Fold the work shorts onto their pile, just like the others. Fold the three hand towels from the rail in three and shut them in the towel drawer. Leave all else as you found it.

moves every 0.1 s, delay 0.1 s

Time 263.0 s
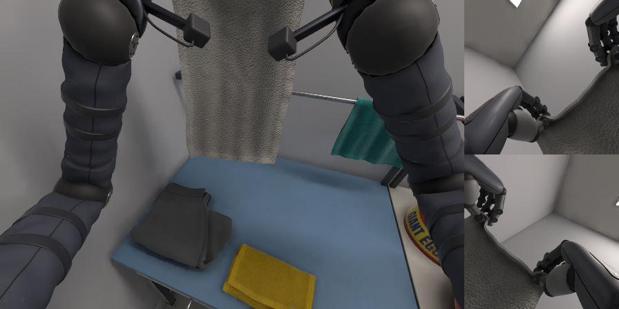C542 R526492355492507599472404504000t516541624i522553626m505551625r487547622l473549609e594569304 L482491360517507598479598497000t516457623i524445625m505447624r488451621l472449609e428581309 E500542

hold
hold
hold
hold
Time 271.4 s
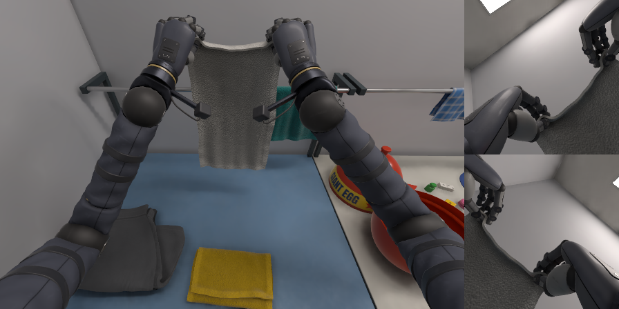C542 R525529376490515598471405511000t516541624i522553626m505551625r487547622l473549609e592596295 L481529379517515597472596491000t516457623i524445625m505447624r488451621l472450609e423605294 E500542

R499523513 L499524512499500502500
R500523513498500500500e498509495 L499524513498500502500
R499524514497499500500 L499524514497500501500
R500524515497500499500 L499524515497500500500
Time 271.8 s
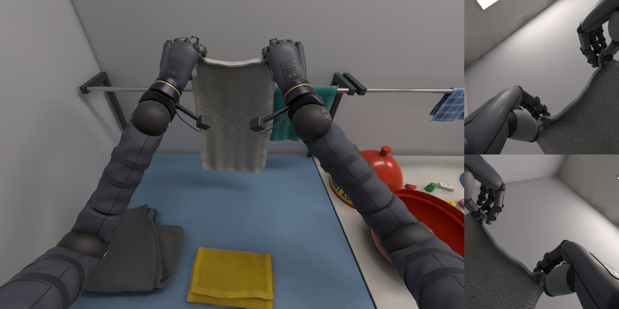C542 R524542383490517598471405514000t516541624i522553626m505551625r487547622l473549609e590601293 L480542385517518597470595488000t516457623i524445625m505447624r488451621l472450609e424608292 E500542

R499524516497500499500 L499525516496500500500
R499525517496500500500 L499525517496500501500
R499525517496500500500 L500524516496500501500
R499524515496500499500 L500524514496500501500
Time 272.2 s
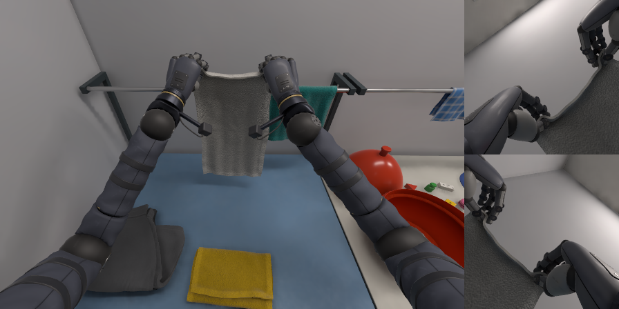C542 R524553390490523597470406519000t516541624i522553626m505551625r487547622l473549609e587605291 L480553393517523596469593483000t516457623i524445625m505447624r488451621l472450609e425610290 E500542

R500524513496500499500 L499523512496500501500
R500523510496500500500 L499521509496500501500
R499520505495500500500 L500519503496500501500
R499517500495500499500 L499517497495500501500
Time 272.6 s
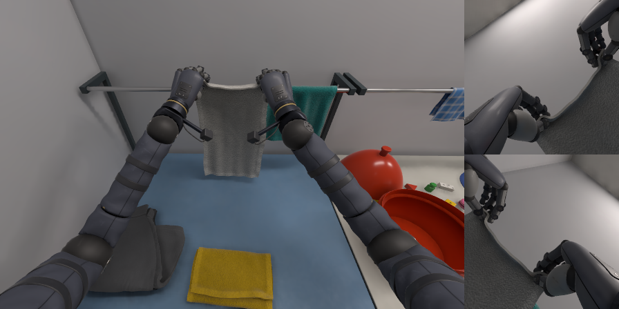C542 R524564396490529595470408524000t516541624i522553626m505551625r487547622l473549609e584607290 L480563398516529594468592477000t516457623i524445625m505447624r488451621l472450609e425611289 E500542

R500516492494500499500 L499515489494500501500
R500514485494500500500e514499494 L500513483494500501500e486503491
R500508488496500500500 L500507486
R500502495 L500501495499500500500
